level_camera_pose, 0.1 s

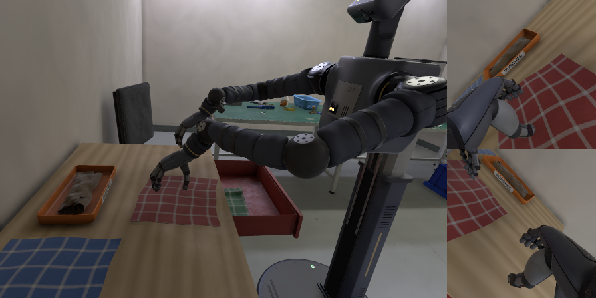R -100 390 1043, 0 100 0, -93 0 -37, 68, tips 15 5 124, 21 88 125, 4 88 125, -13 89 122, -28 91 109. L -125 429 756, 0 100 0, 100 1 3, 68, tips 15 -6 125, 21 -88 126, 4 -88 125, -13 -88 121, -28 -91 109. Base. Camera 1279, 3 36 93, 100 -9 0
R475597511500600500407500463068t500500500i500500500m500500500r500500500l500500500 L469607439500600500600501503068t500500500i500500500m500500500r500500500l500500500 B500500500

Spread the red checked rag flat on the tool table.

R473600503500600500405500469068 L468607430500600500600500499068l501501500
